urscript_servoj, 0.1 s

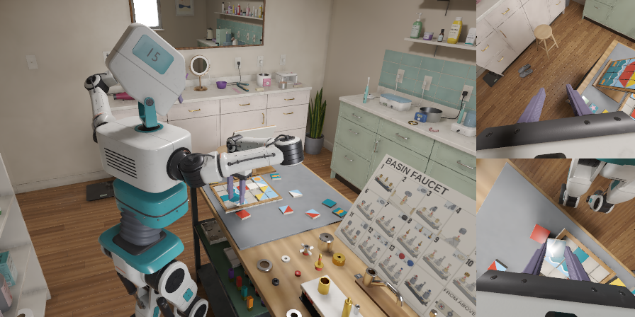R joints 112 53 -117 133 -87 76 76, 325 -205 68, 0 -2 -100, -2 100 -2, 46. L joints 137 55 -102 101 95 -96 57, 503 321 370, 48 13 -87, 26 -97 0, 55. Torso joints 374. Base. Camera -624 -900 850, 72 52 -45, 59 -81 1
servoj([1.9491, 0.9261, -2.0342, 2.3293, -1.5178, 1.3216, 1.3268]) # right
rq_move(163) # right
servoj([2.3969, 0.9627, -1.7853, 1.7624, 1.6647, -1.6767, 1.0029]) # left
rq_move(145) # left
set_torso([0.374])
set_base([0.000, 0.000, 0.0000])

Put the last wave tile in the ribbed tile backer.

servoj([1.8988, 0.7260, -1.9737, 2.2320, -1.4880, 1.2805, 1.0840]) # right
rq_move(182) # right
servoj([2.3960, 0.9646, -1.7856, 1.7653, 1.6641, -1.6747, 1.0040]) # left
set_torso([0.375])
set_base([0.000, 0.000, 0.0001])
